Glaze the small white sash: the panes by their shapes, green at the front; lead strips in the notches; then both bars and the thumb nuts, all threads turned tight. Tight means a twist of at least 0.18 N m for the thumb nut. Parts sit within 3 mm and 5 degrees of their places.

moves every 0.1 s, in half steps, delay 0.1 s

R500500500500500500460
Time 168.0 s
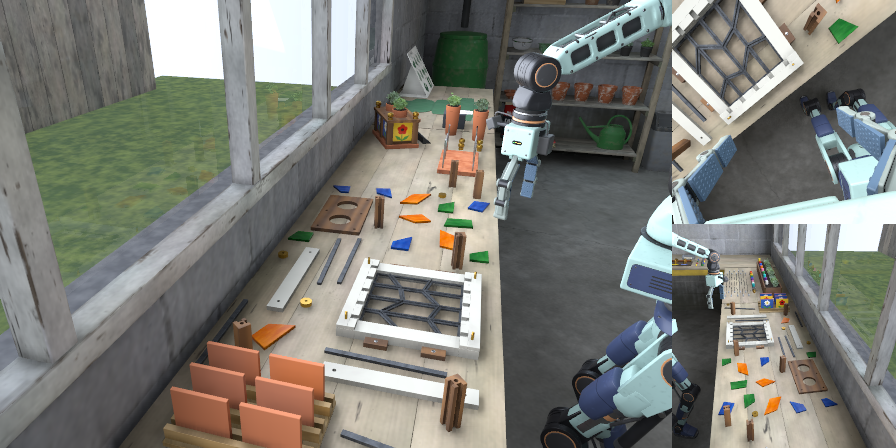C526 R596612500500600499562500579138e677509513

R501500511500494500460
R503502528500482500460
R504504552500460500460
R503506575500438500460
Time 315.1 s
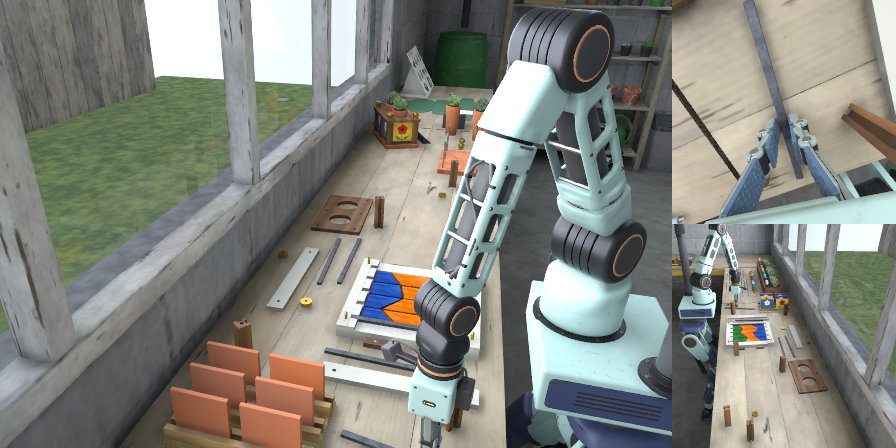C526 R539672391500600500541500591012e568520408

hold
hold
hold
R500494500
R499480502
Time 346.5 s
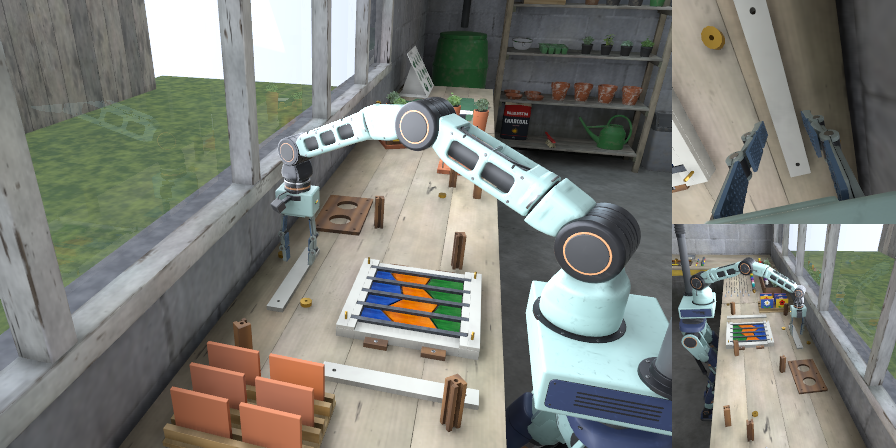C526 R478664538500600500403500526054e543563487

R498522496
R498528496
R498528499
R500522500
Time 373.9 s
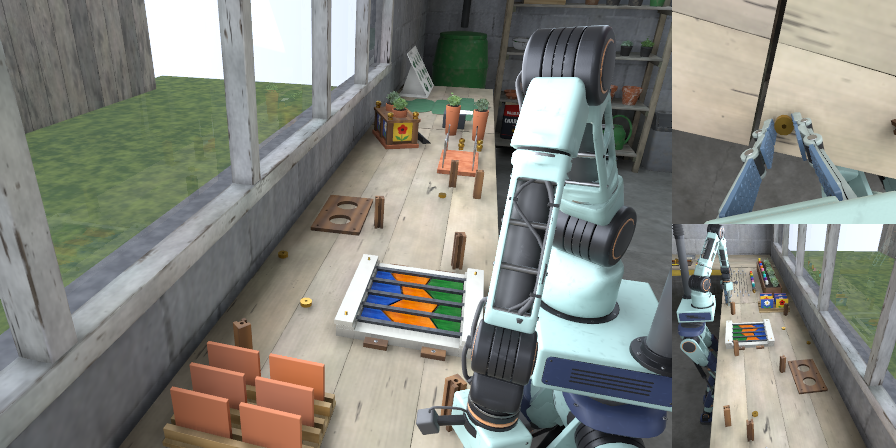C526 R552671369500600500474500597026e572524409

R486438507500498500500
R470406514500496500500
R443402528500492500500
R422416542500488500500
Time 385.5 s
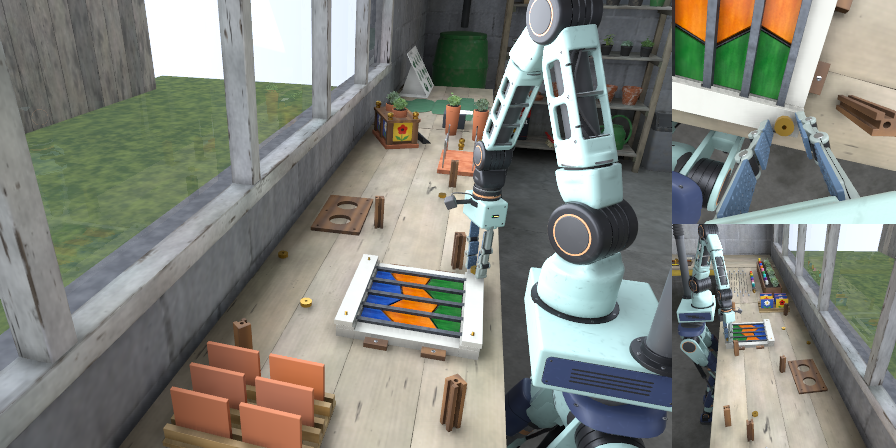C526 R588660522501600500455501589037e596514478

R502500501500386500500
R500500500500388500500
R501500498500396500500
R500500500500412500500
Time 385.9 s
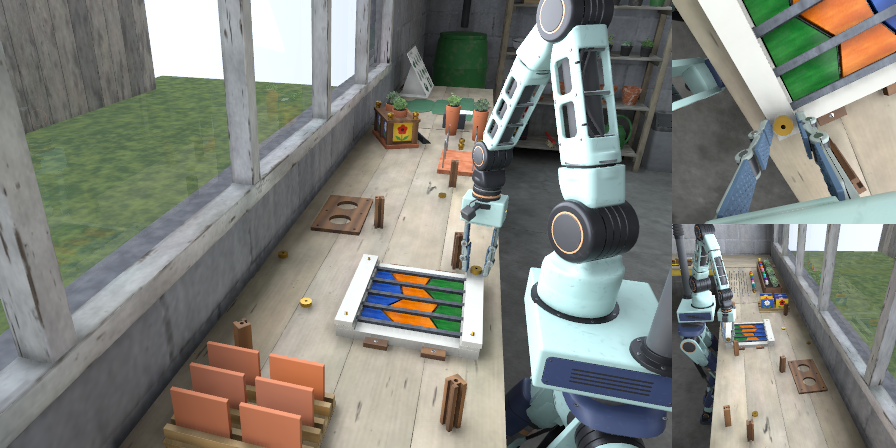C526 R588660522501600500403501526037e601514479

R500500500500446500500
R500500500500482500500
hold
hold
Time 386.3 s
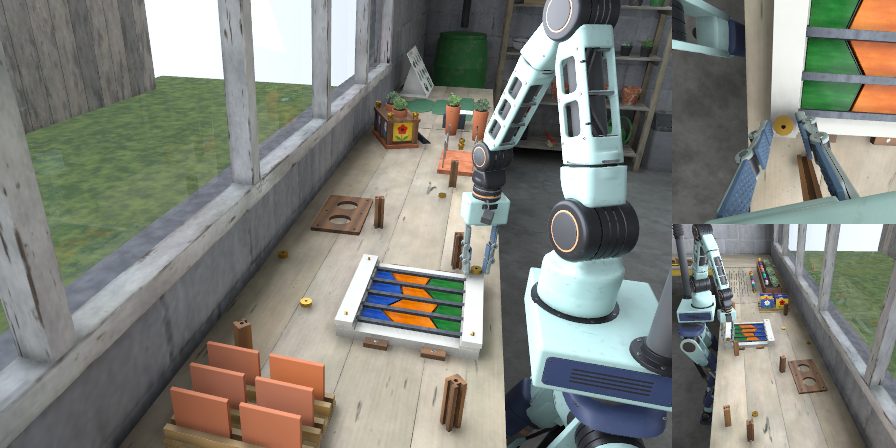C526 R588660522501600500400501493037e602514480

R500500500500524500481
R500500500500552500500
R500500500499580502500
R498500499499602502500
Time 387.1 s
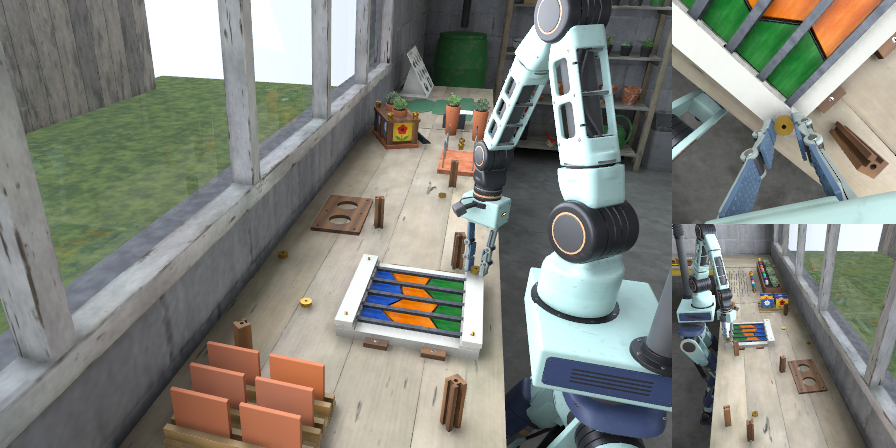C526 R588660522500600500448500585027e597514478

R498500499500614500500
R497500497500614500500
R497500497500614500500
R497502497500614500500
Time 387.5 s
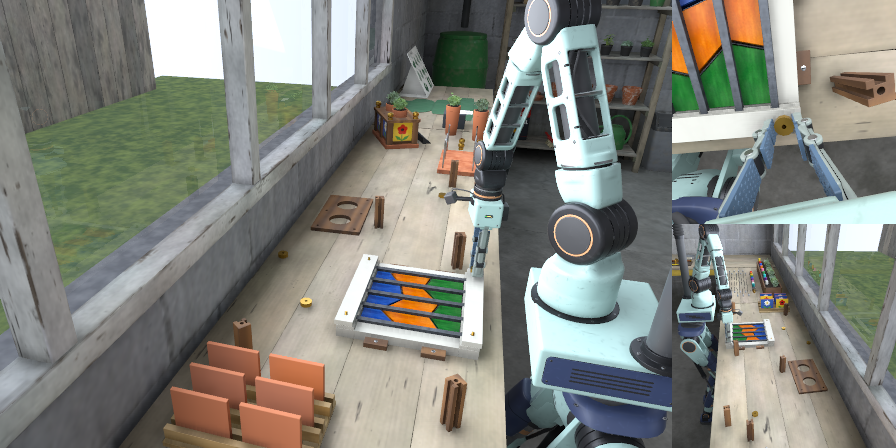C526 R588660522500600500530500595027e592514476

R497502497500614500500
R497502497499614502500
R497502497499612502500e465508492
R495502496497614500500
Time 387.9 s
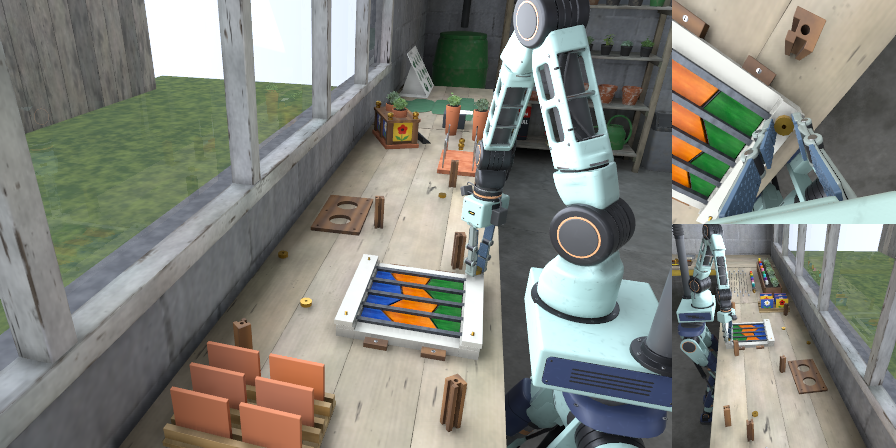C526 R589660522500600500592500540027e586515475

R495502496497614500500
R495502496499614502500
R495502496500612500500
R495502496497614500500
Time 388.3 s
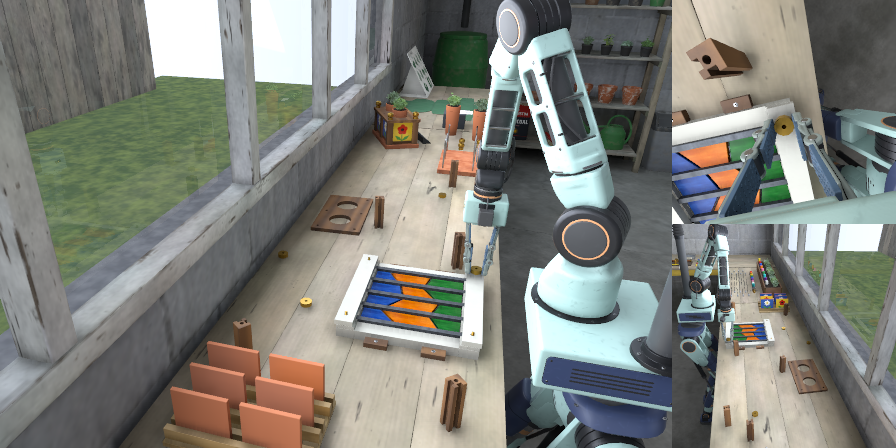C526 R589660522501600500591500458027e578517473

R495502496497614500500
R494504495497614500500
R494504495498614499500
R494504495497614500500e445526488
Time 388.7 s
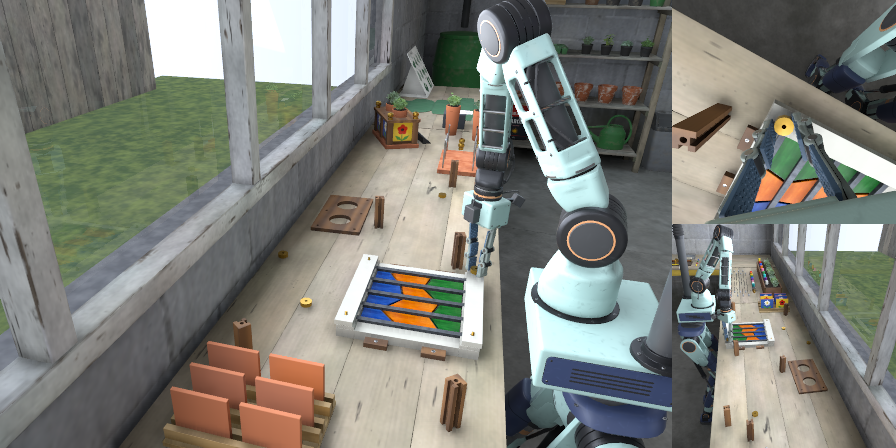C526 R589660522501600500528500404027e569521470

R494504495497614500500e444530490
R494504495497612500500e445532488
R494504495497612500500e446536490
R494504495497612500500e448538491
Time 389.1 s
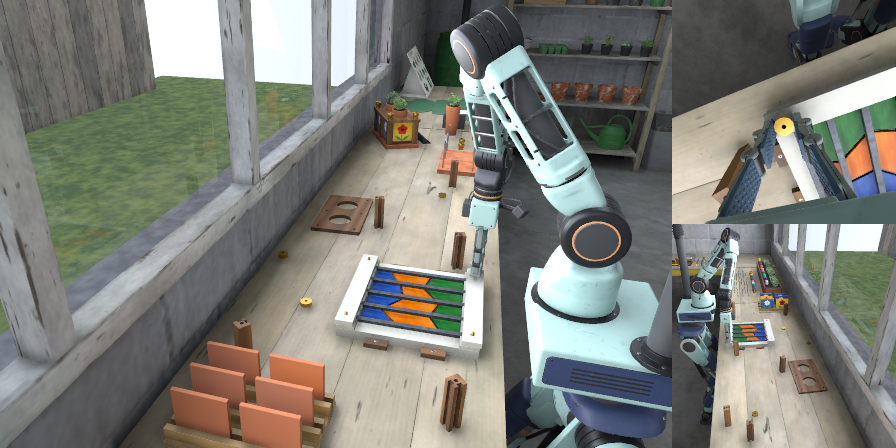C526 R589660522501600500446501416027e557527468

R494504495497612500500e449540492
R494506495497614500500
R494506495497616500500
R494506495497612500500
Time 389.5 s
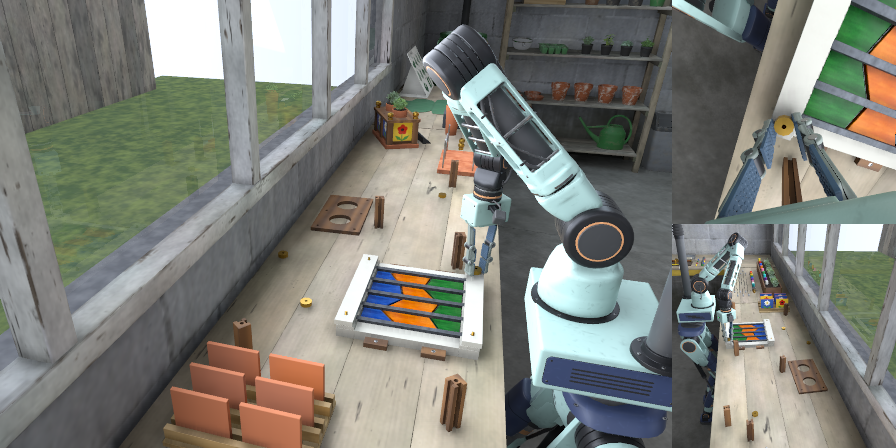C526 R589660522501600501401501485027e547536466

R494506495497604500500
R494506495497590500500
R494506495497554500500
R494506495497520500500
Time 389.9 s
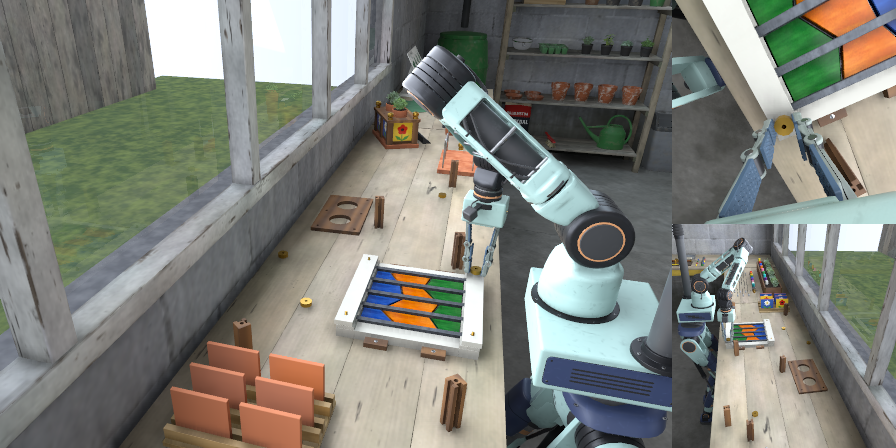C526 R589660522501600501416500554027e542542464

hold
hold
R494506495499474502510
R494506495499446502500e513486506
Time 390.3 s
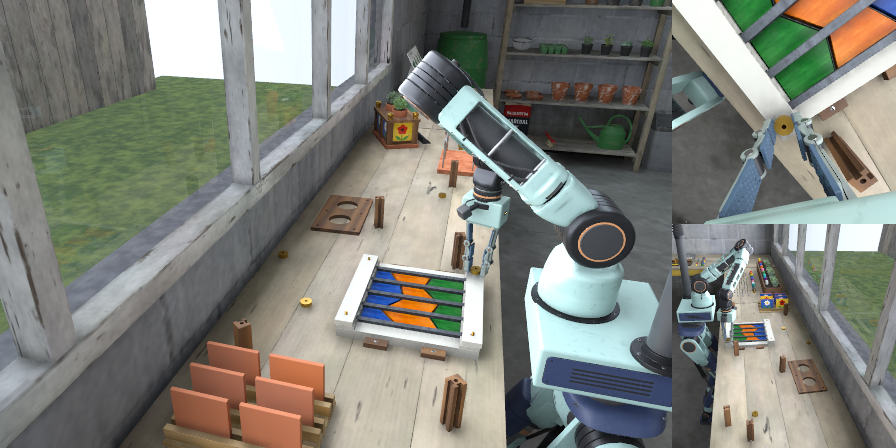C526 R589660522501600501417501555027e542541464

R494504495497418503500e524476509
R494504495497396503500e534464512
R494504495499386502500e542460511
R495504496500382503500e547458512
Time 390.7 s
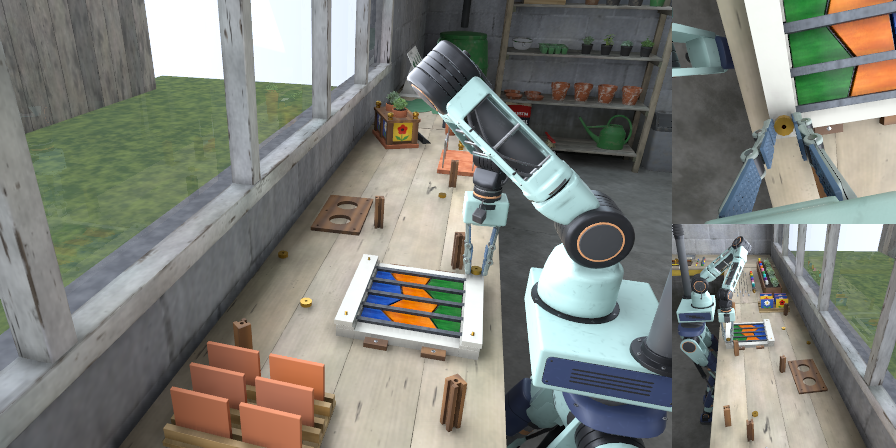C526 R588660522501600500400501495031e548535465

R501502498500382503500
R503500500500386503500
R500498500500386500500
R500498500500386500500
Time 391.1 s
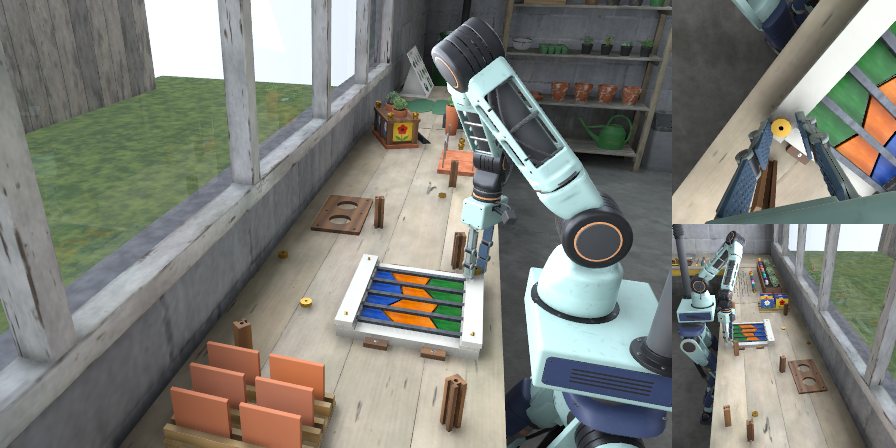C526 R588661521500600500439500421037e559527468

R499500502502386501500
R502500501502386501500
R500498500502386501500
R500498500500386500500
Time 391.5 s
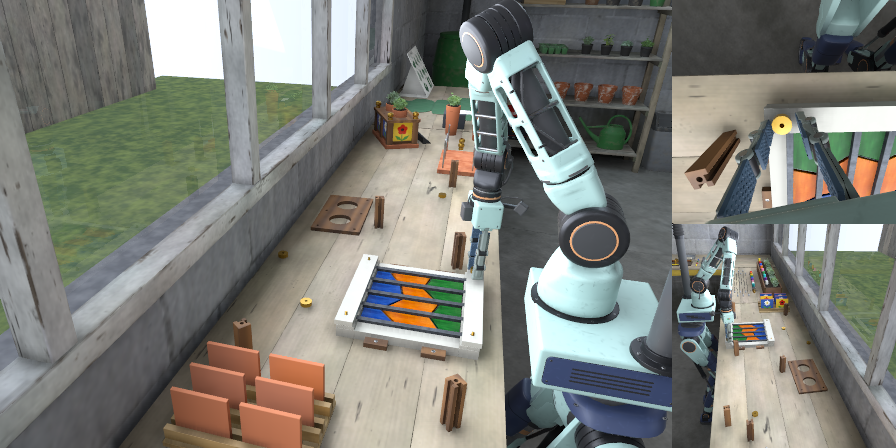C526 R588660522500600500520500402037e570520471

R500500500500386500500
R500500500500386500500
R500500500500386500500
R502500501502388501500
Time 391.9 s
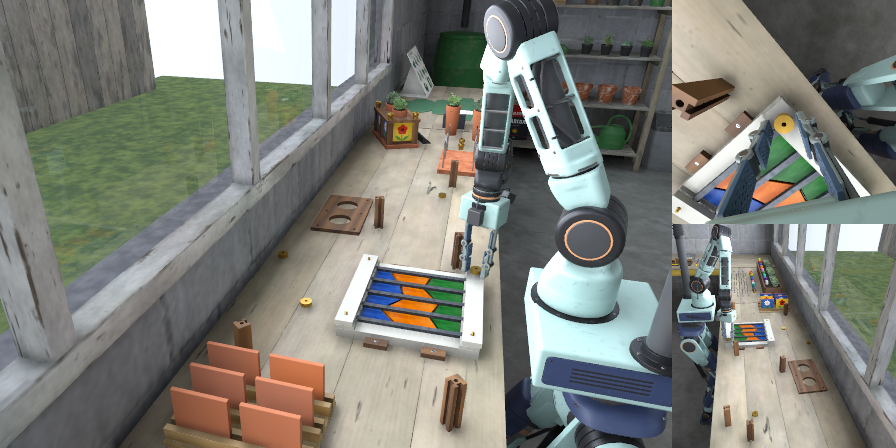C526 R588660521501600500587499451037e579517473

R502500501502386501500
R500498500500386500500
R500498500500388500500
R500500500500388500500
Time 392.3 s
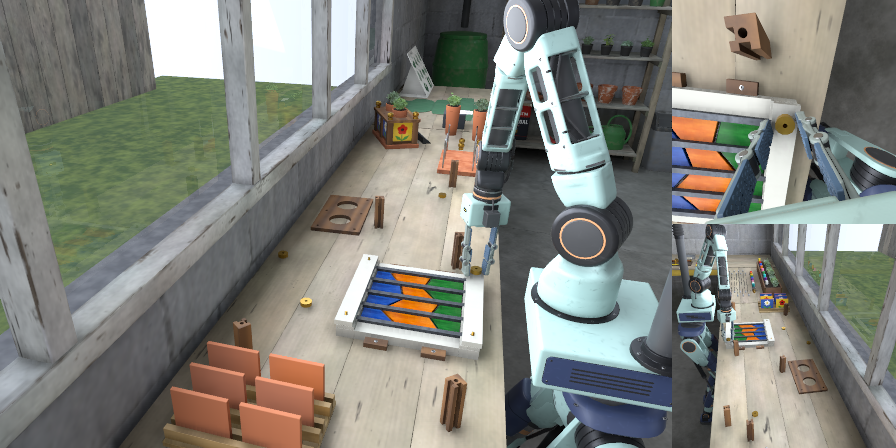C526 R588660522500600500594500533037e587515475

R502500501500388500500
R500500500500386500500
R500500500500386500500
R500500500500388500500
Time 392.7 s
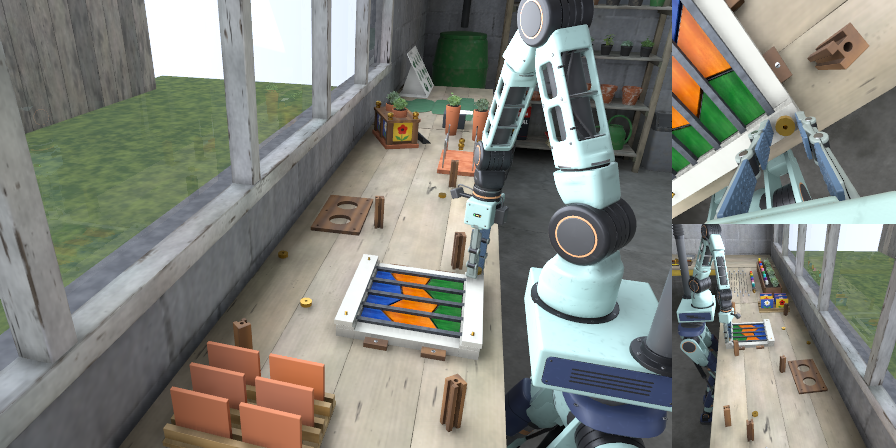C526 R588660522500600500537500593037e593514477

R502500501500388500500
R502500501500388500500
R500500500500386500500
R500500500500386500500
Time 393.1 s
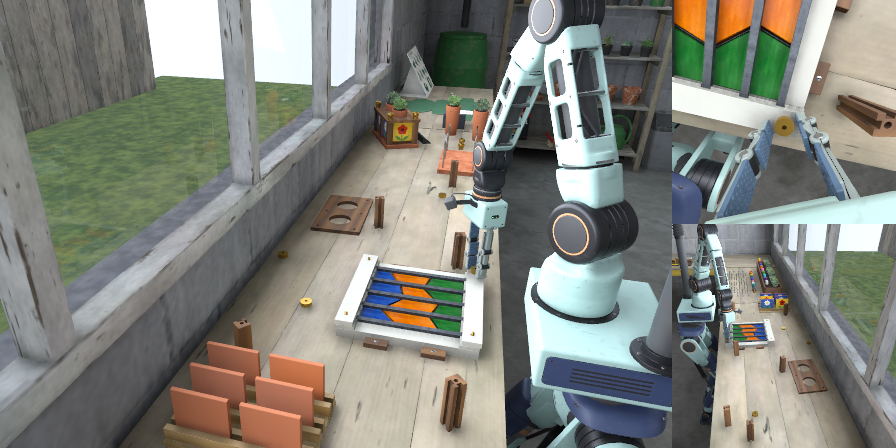C526 R588660522500600500455501589037e598514479

R500500500500386500500
R500500500500390500500
R500500500500396500500
R503500500500410500500
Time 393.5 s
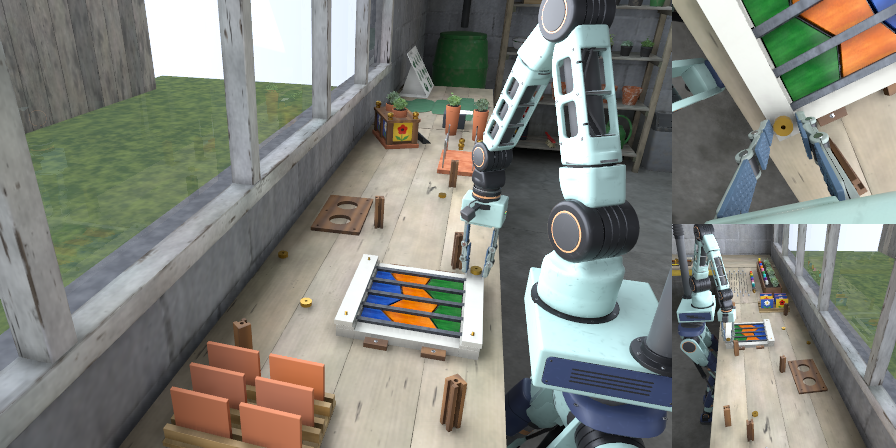C526 R588660522501600500403501526037e602514480

R501500498500448500500
R500500500500482500500
hold
hold
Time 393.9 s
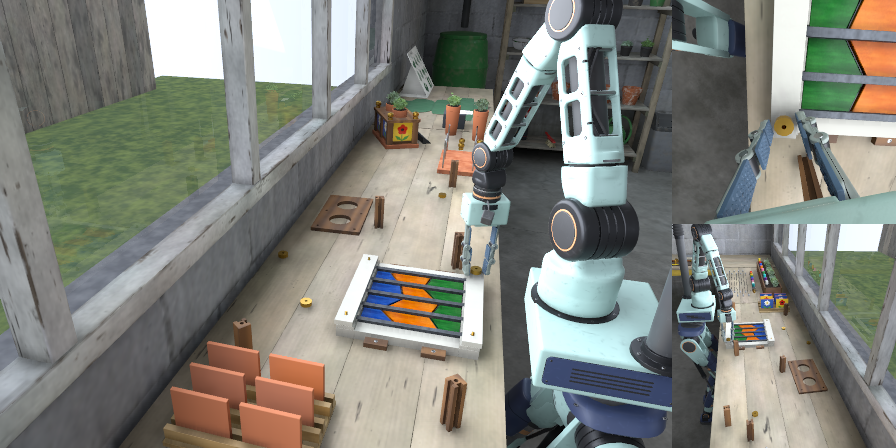C526 R588660522501600500400501493037e604514480

R500500500500524500481
R500500500500552500500
R498500499500580500500
R498500499502602501500
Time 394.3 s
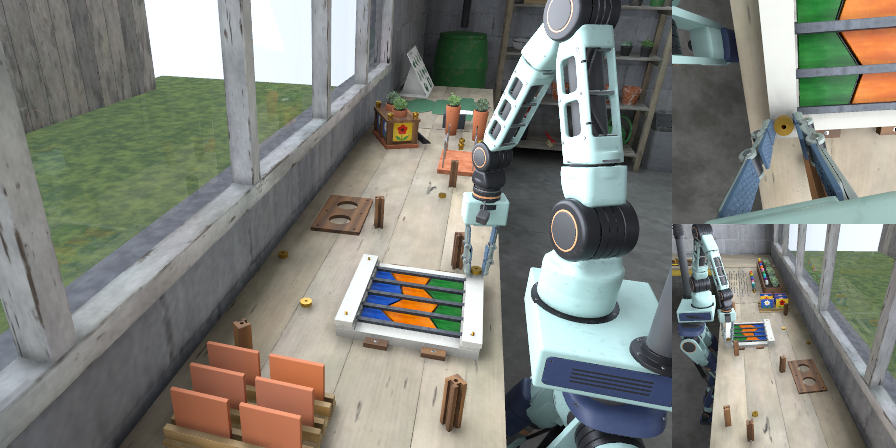C526 R588660522501600500402501519027e602514480

R498500499502614501500
R498500499499614502500
R498500499499614502500
R498500499500612500500
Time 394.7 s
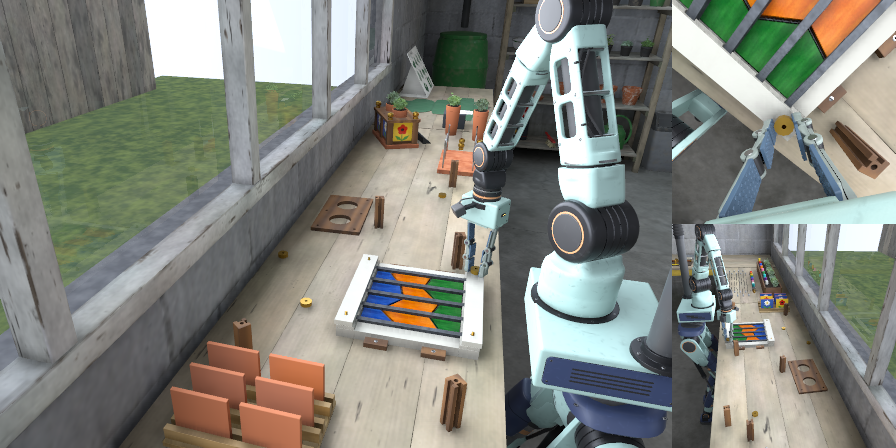C526 R588661522500600500448500586027e598514479

R497500497500614500500
R497500497500614500500e471502492
R497500497500616500500
R497500497500614500500
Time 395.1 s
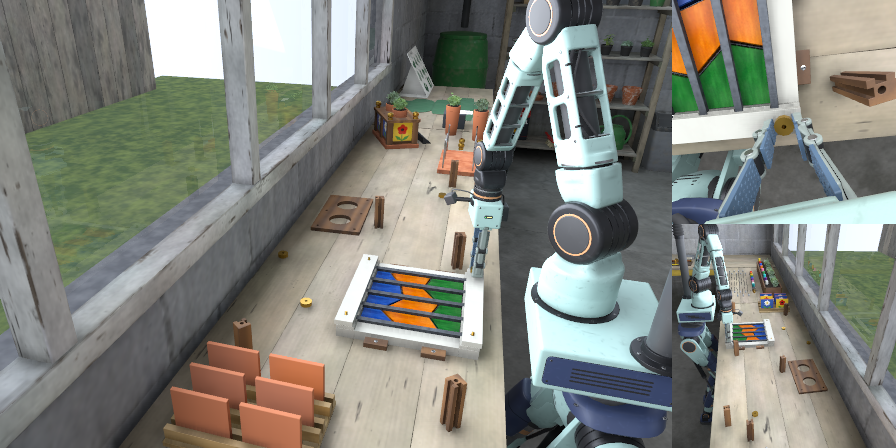C526 R588660522501600500530500595027e592514477

R497500497500616500500
R497500497499616502500
R497500497499614502500
R495502496499614502500e465508489
